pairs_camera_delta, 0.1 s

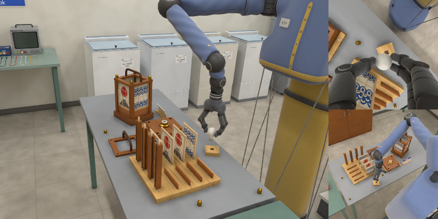R 240 106 1447, -4 91 41, 87 23 -43, 36, tips 0 -30 176, 15 28 178, -15 28 178. Base. Camera 1620, 4 -91 -42

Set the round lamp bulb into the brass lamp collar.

position x=-27 y=-20 z=+17 rotation rx=+1.2 ry=-18.6 rz=-8.7 grip=-15 thumb thumb_x=+0 thumb_y=+14 thumb_z=-4 index index_x=+0 index_y=-11 index_z=-3 middle middle_x=+0 middle_y=-10 middle_z=-3 | base forward=+0 left=+0 turn_left=+0.0
